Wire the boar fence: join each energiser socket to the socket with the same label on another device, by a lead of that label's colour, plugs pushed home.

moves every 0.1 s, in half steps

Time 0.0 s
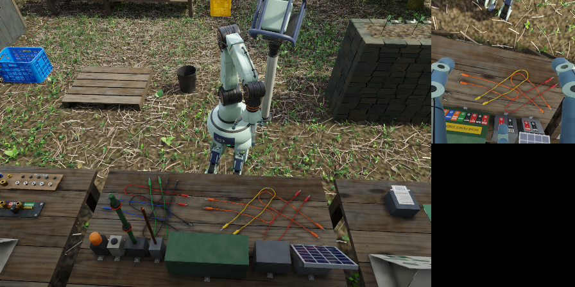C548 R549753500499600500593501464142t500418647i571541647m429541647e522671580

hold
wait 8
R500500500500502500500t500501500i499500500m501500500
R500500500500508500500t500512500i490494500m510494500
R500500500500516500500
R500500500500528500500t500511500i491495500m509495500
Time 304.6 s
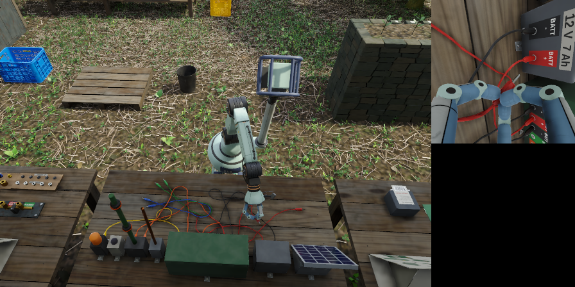C548 R556824418508580440437457435005t500487633i504502626m490508633e534745536

R442518460496542507500
R446520458496544507500
R453520459496542507500t500508494i501501503m509490491
R462522462496540507500
R470524462497534506500
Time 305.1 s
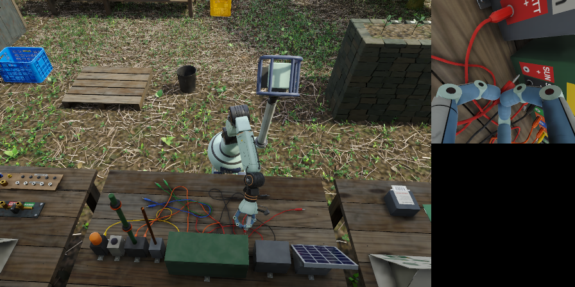C548 R543829408483578439421452461005t500487633i504502626m489508633e537750524

R476524461499528504500
R483520471499516504500t500507495i503502505m508491492
R492516479499506501500t500506496i504503506m506491493
R497508489499502501500t500506495
hold
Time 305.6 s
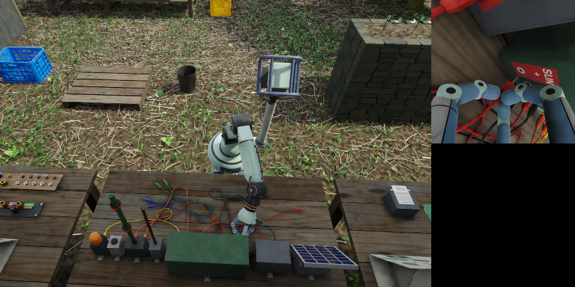C548 R538834400470576442417449476007t500487633i506504629m489507633e539756516

Ri501501502m508493492
hold
hold
R501498499500494500500
R500498497499488499500i499499500m508493493
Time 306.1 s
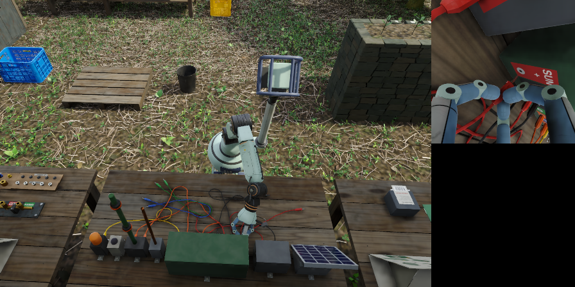C548 R538834400471576442418449474008t500486633i507505630m488507633e538756516

R498498496497486500500
R498498496499490501500
R500500497500494500500
hold
hold
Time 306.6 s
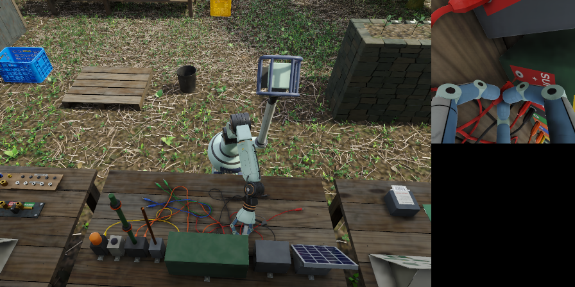C548 R538834399476575439420449469008t500486633i507504630m488507633e537755517

hold
Ri499498499m508494493
R500500497
R498500493
R497502492
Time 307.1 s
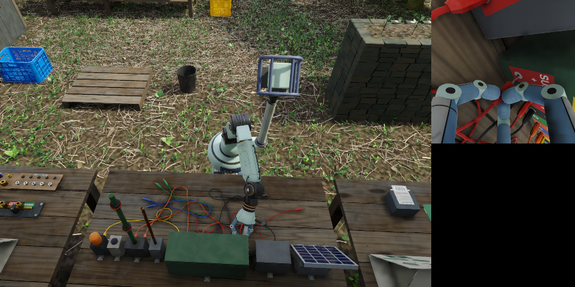C548 R538834398476575439420449469007t500487633i507503629m489508633e537756516

R500500492
R500500492
R501500490
R500498489t500506496i499500501m508494494
R500498492
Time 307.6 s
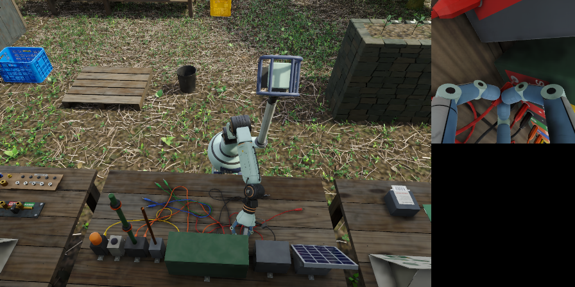C548 R538834396476575439420449469007t500487633i507503628m489508633e538757514

Ri498500501m509494493
R498502496t500507495i497500500m510493492
Rt500508494i496499499m511493491
hold
hold
R501502496
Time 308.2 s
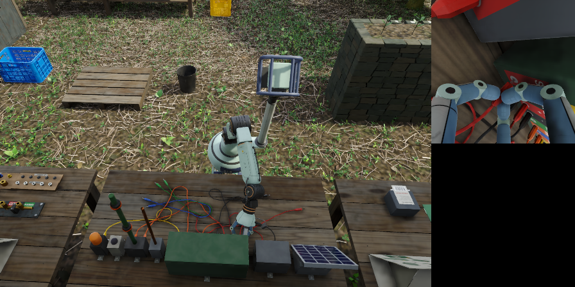C548 R538834395476575439420449469007t500487633i506503628m489508633e538757514

R501502496497498500500
R500504494493498502500
R498502496490498502500
R500500494489498500500
R501500496492498500500
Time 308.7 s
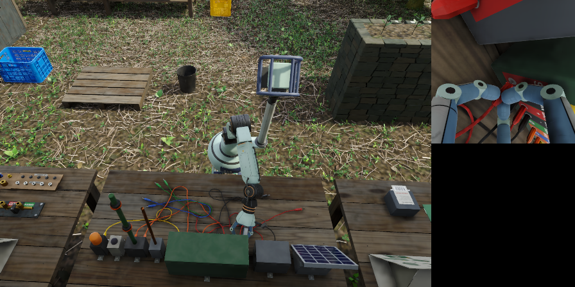C548 R538834394477571433421447471007t500487633i506503628m489507633e537756515

R500500497
hold
hold
hold
R500500500
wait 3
Rt500505497i497500499m507496495
Rt500501499i499500500m501499499
R500500497t500498500i501501500m499501500
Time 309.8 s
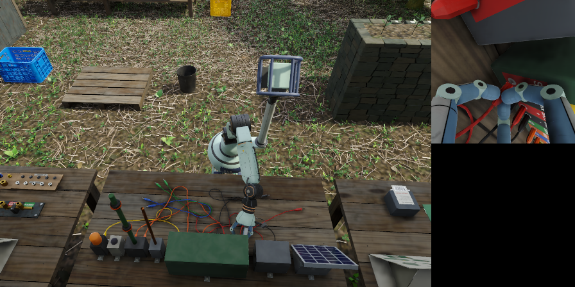C548 R538834394477570433421446471007t500486633i506503628m488508633e537756515

Rt500496500i504502500m497502500
hold
hold
Ri503502502m498500500
Ri504503503
R500502503497500500500i504503503
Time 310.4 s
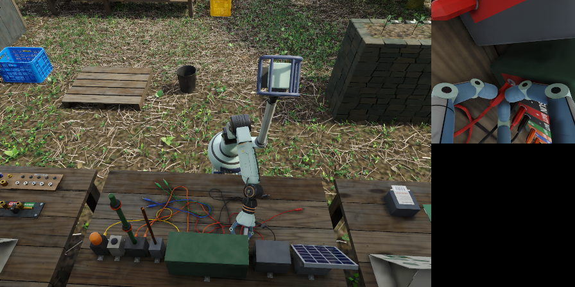C548 R538834394477570433421446471015t500483633i511506630m486509632e537756515

R499502507494498500500
R498502514490494502500i503502502m498499500
R497504521483492503500
R500506524478490504500
R501506520482490502500
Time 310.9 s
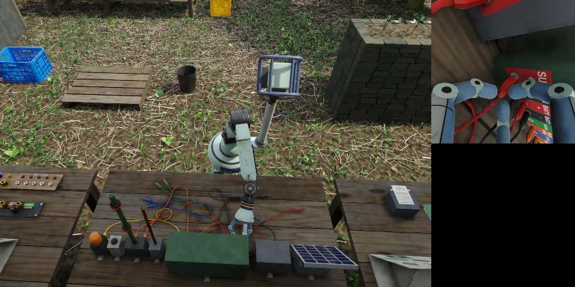C548 R538834398480560423424441474018t500483633i515508632m486508632e536753520

R502506515486492501500t500505500i496498501m503498501
R500502508492496500500
R500500506497498500500t500505500i496498500m504498500
R500500500t500505500i495497500m505498500
Rt500505500i495497500m505497500
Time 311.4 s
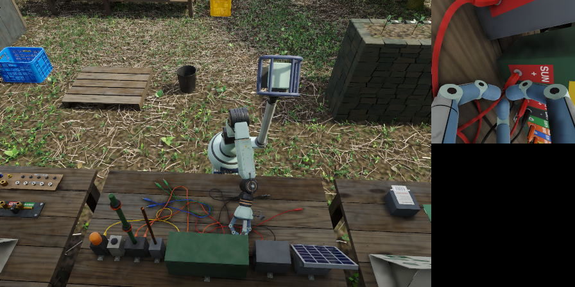C548 R538835400483555418425439475010t500488633i511506633m489506633e536752522

R500500497t500505500i495497500
R498500496t500505500i500500499m505497500
R500500494t500506499m505497499
R498500493t500501499i498499499m502499499
R498500487t500506495i491494494m508495493
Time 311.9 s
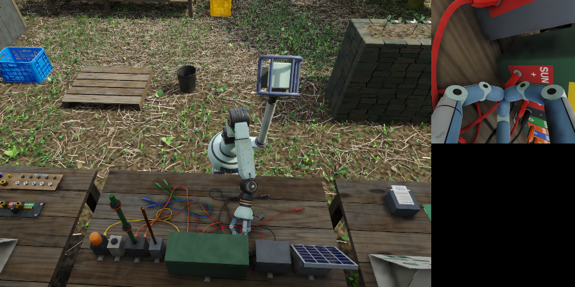C548 R538835400483555418425439475002t500492634i508505633m492505634e536752522

R498498482t500510491i484491488m514491487
R499498477t500514489i483490485m518490484
R498500473t500511493i486492489m515492489
R498502473t500512492m515492488
R496500475i485491489
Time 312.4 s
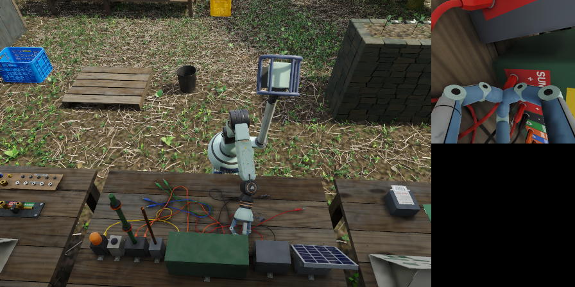C548 R538834397483556419425439474000t500493631i505503631m493503631e536753520

R496502475i485491488m516492488
Rt500513492i485491487m516492487
Ri484491487
hold
R496504478
R497504483t500508495i490494492m511495492
R497504489t500499499i500500498m501501498
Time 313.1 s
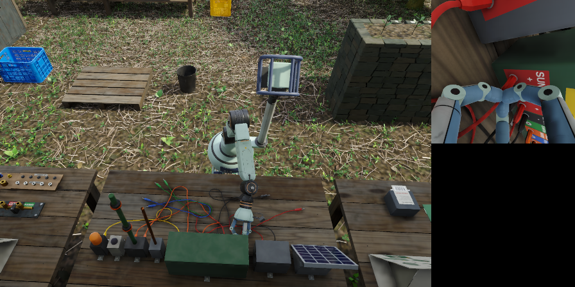C548 R538834397483555418425439475000t500492631i505503630m493503631e536753520

R497502494t500493502i508505502m494505502
R499500499t500493502i509505503m493505502
R501494501t500490503i513507504m491507503
R504488504t500492501i509505502m491507502
R508482512t500493500i507504500m489508501
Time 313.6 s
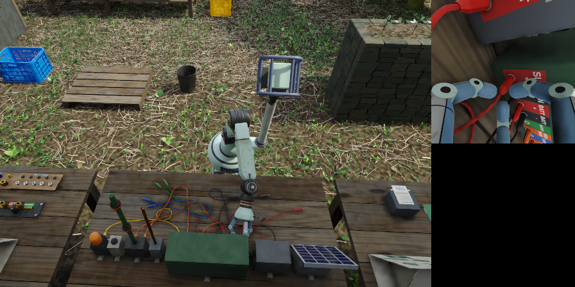C548 R539832398483555418425439475023t500481633i517509633m483510633e536752521

R514476524m490507501
R533470536m497501500
R553468543500498500500m502498500
R570470548506492500500
R574476547511486497500
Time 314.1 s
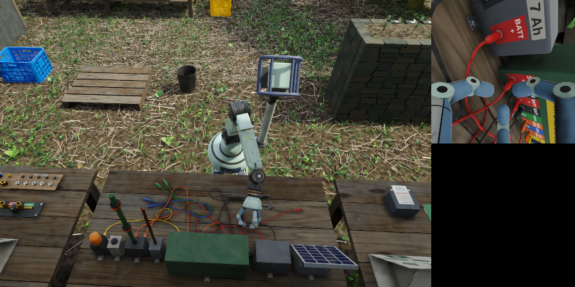C548 R551825409486557419426440470029t500478633i519511632m480512633e536747531

R559484536514482497500
R536492520515478498500
R523496510515478498500
R517496508514480497500
R517496508513482498500
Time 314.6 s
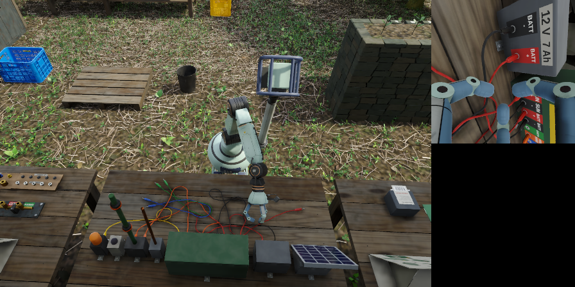C548 R560823414501568426432447450029t500478633i519511632m481511633e535745536

R517496508513480501500
R520498511513480501500
R523498510514478499500
R530500512517472502500
R534500513519466504500
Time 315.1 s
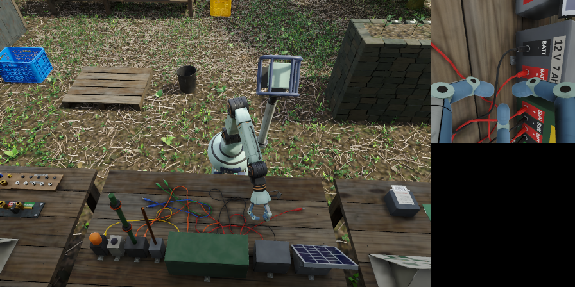C548 R567823418515577438446454429029t500478633i519511632m481511633e535745536

R545500517523460505500
R552500521523452505500
R556504522520448505500
R556504522517448505500
R557508520513446504500
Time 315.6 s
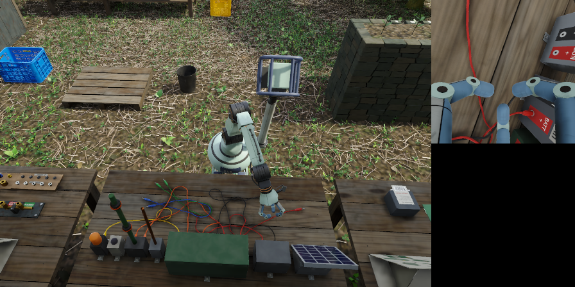C548 R581823425532588464487467407029t500478633i519511632m481511633e537748529

R557512520511446502500
R556514519508446500500
R554514518507446495500
R550516516505446494500
R546520515505446491500
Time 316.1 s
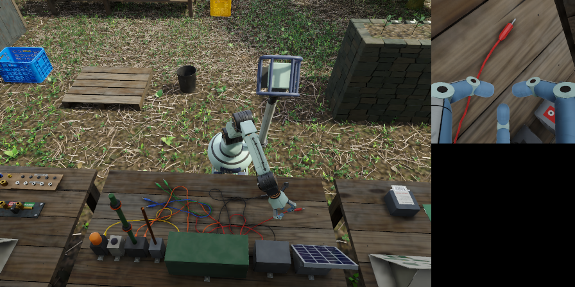C548 R596827431546588491534473410029t500478633i519511632m481511633e541754519

R544522514507450490500
R543526512505458491500
R543532512504472496500
R543536512503484497500
R531532507
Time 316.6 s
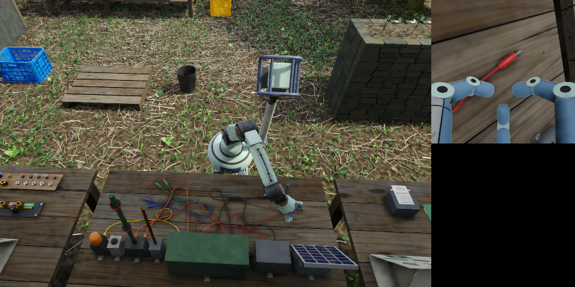C548 R608835435551586509557474422029t500478633i519511632m481511633e546762510

R519524504
R507512501
R501504501
hold
hold
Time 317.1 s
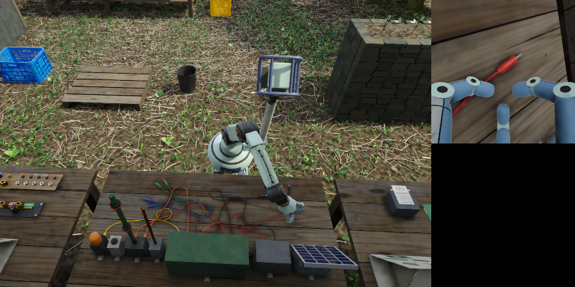C548 R609838436551586508557474422029t500478633i519511632m481511633e547762509

R512500511t500504500i496498500m504498500
R524500522t500502499i497499499m503498498
R532504530t500504500i497498500m503498500
R534510528500502500500t500501499i498499499m503498498
R525514520t500502501i499499501m501499501
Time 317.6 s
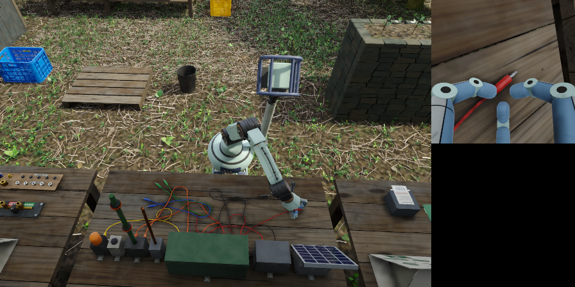C548 R616839442551586508556474422021t500481632i516509632m485509632e548760512

R515518511t500501499i497499499m503498499
R507518504t500499501i501500501m499500501
R503516500t500502499i497498499m503498499
R499514499t500504501i497498501m503498501
R499512499
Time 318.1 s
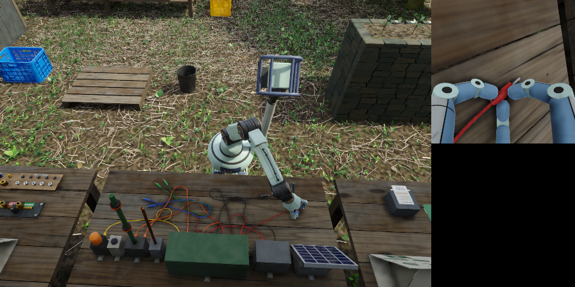C548 R617843443551586508556474421015t500484632i513507632m487507632e549761512

R501514499t500504501i496498501m504498501
R501514499t500500499i498499499m501499499
Rt500502498i495497497m504497496
hold
R501514499
R501512499500500500500i497499499
R501504499i498499500
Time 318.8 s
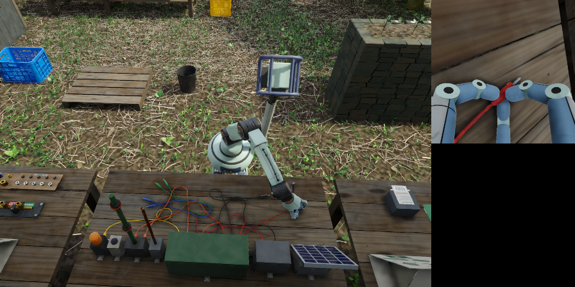C548 R617843443550586508556475421011t500486631i511506630m488507632e549761512

R501494499
R501484499
R500474500t500504498m505496496
R500466500i499500501
R500464500m505495496
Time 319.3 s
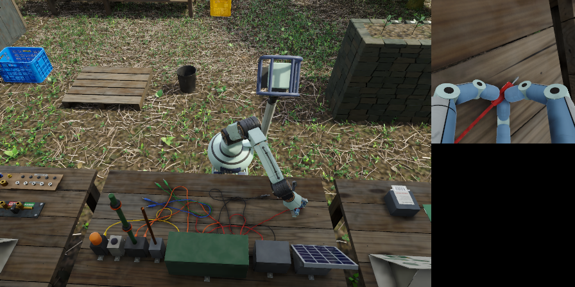C548 R617838443551586508556474421010t500486632i510506630m489507632e549760513

R500466500
R500472500
R500484500
hold
hold
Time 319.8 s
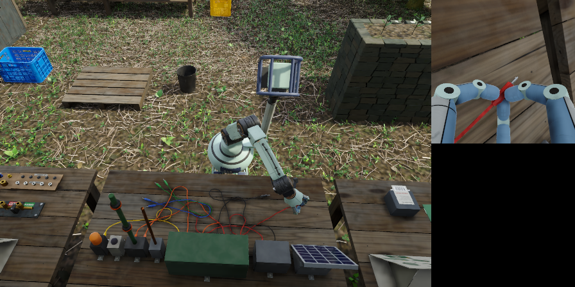C548 R617832443551586508556474421010t500486632i509506631m489507632e548759514

hold
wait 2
R497482492501506499500t500505497i499499500m506493495
R497464483501516499500
R493462478500530497500m506493494
R493472475498540496500
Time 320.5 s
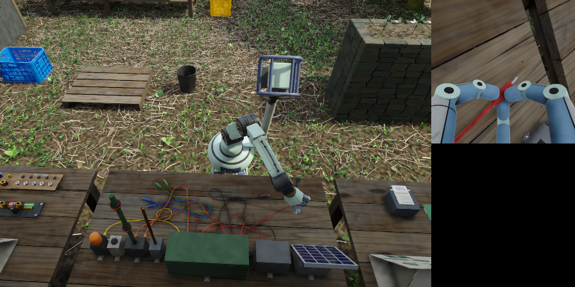C548 R617826439553585500542474413010t500486632i509506631m489507632e547757516

R490478472500548494500
R490484469498552493500
R490490466497552494500
R490494464497554494500t500506496m506492494
R490496461497554494500i498499500m507492493
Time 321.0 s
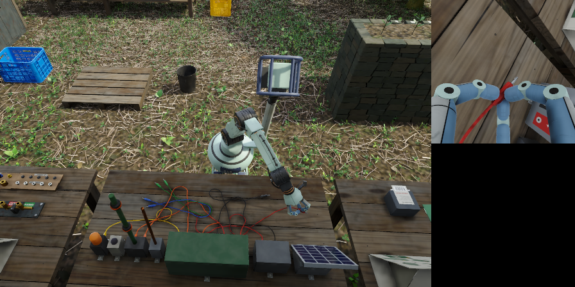C548 R614822429551582473495472404010t500486632i509506631m488507632e545753522

R488502459497552494500t500507495i497498499m508491492
R490506458497552497500t500508494i496498498m509490491
R491508459497550497500
R493508461496548496500
R493510463494544497500t500508495i498498500
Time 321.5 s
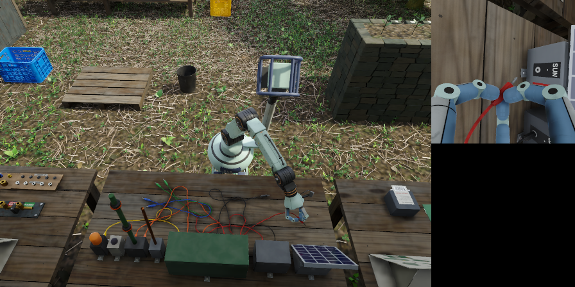C548 R612824417535579450452470418008t500486632i508505629m488506632e547753522

R494512465494542497500
R493514466496542499500i500499501
R494516465496544499500
R494516462496544499500
R494518465496542499500t500508494i500500502
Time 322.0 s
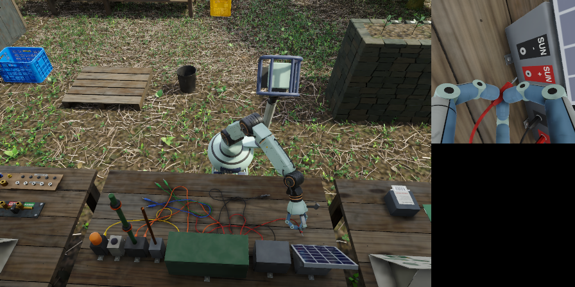C548 R610828407514577437424468444008t500486632i508504630m488506632e553758517

R494520465496542499500t500507495i502501503m508491492
R496522463496536499500t500506495m507492493
R497522465494528500500t500507494m508492492
R497520470497518500500t500507495
R498516479499508501500i501500501m507493493
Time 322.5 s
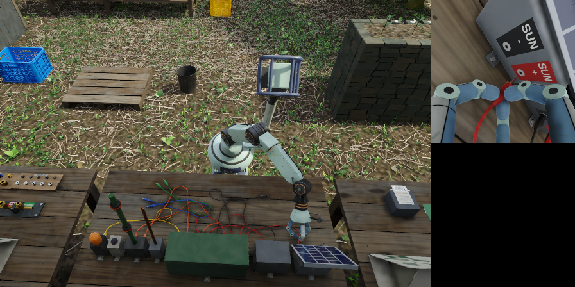C548 R609833398498575434412467466010t500486632i510505632m488506632e561767509

R497508489
R498502496
R500500500
hold
R500500500
R500500494500502500500
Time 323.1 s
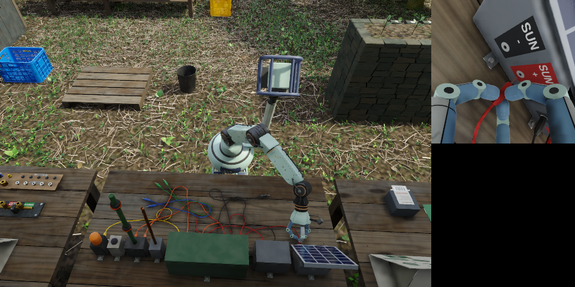C548 R608834397497574433412466467010t500486632i510505632m488506632e561768508

R500498492501504499500
R500500492
R500500494
R500500494
R498500493
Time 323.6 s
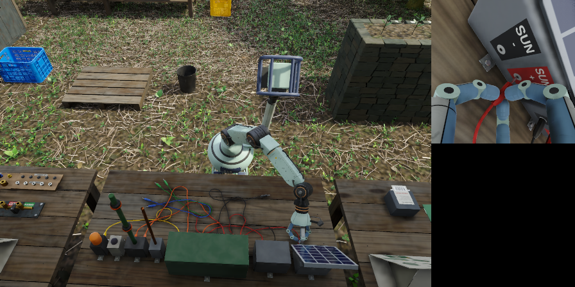C548 R608834395496575434411467468010t500486632i510505632m488506632e562770506

R498502490
R498500490
R500500489
R500500489i499500500m508492493
R500502492i498499499
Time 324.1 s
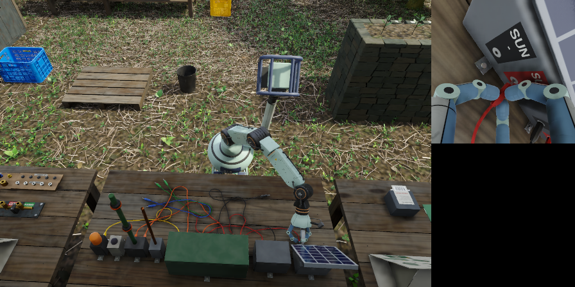C548 R608834393496575434411467468010t500486632i510505632m488506632e563772505

Rt500508495i497498499m510492492
Ri496498499
hold
hold
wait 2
R500502497t500505496i499500500m506494495
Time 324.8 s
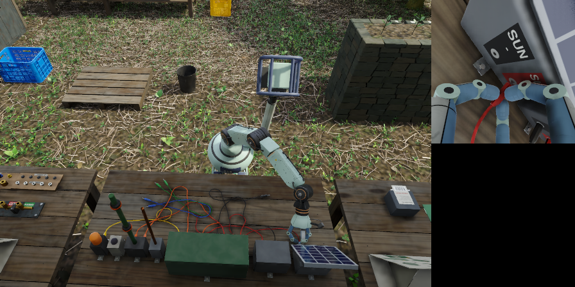C548 R608834392496575434411467468010t500486632i510505631m488506632e563772505

R500502497499502501500t500502499m502498498
R500502503494500500500t500499500i501500500m499501500
R500502511489500500500t500497500i503501500m498501500
R499504521480500504500
R503506530472498504500i502501500
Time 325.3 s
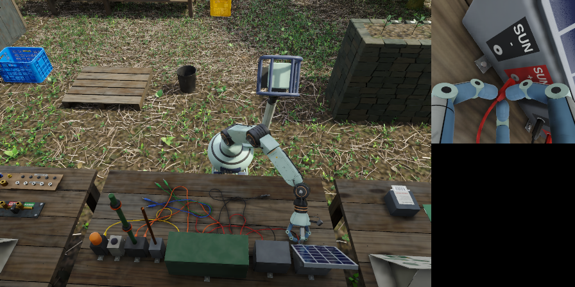C548 R608834395495566425412462472015t500483632i512506631m487507632e562769508

R504506525476496502500t500500501i502502501m499501500
R504504520483498501500t500505501i497499502m504499501
R502502510
R502500504497500500500t500505500
Rt500505500i495498500m505497500
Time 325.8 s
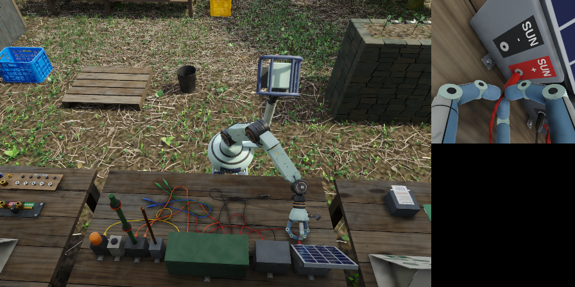C548 R609835398496558418412459475008t500488633i510505633m490506633e560764512

R500500497t500505500i495497500m505497500
R498500496t500505500i495497499m505497499
R498500496t500505500i495497499m505497499
Rt500500499i494497498m501499499
R498500493
